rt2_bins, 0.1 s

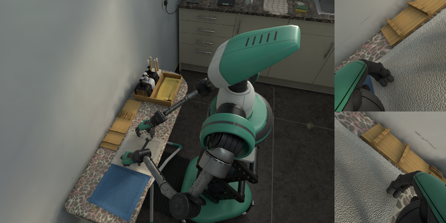R 485 10 781, 1 5 -100, 100 4 1, 65, tips 15 7 124, 23 87 125, 7 87 125, -10 40 66, -22 39 59. L 490 200 781, 0 -4 -100, -100 7 -1, 65, tips 15 -7 124, 24 -87 125, 6 -87 125, -10 -40 66, -22 -39 60. Base. Camera 78 674 1903, 23 -61 -76, -95 -30 -5

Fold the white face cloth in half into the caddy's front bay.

0 128 128 126 128 128 128 81 128 128 128 128 128 128 128 128 128 128 128 128 128 128 128 128 128 126 128 128 128 82 128 128 128 128 128 128 128 128 128 128 128 128 128 128 128 128 128 128
